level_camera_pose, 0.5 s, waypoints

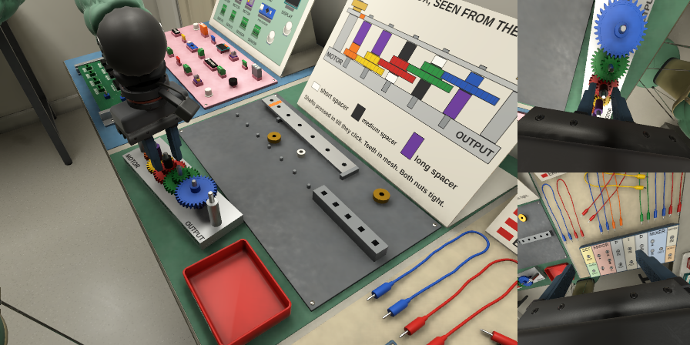R 227 202 84, 0 100 0, 51 0 -86, 110. L -178 419 475, 0 100 1, -76 0 -65, 28. Camera 485, -3 70 72, 100 4 0
R557551271500600500551500414110 L455605369500600501424500435028

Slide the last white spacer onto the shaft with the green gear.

R557550271 L464596371500600500431500427028
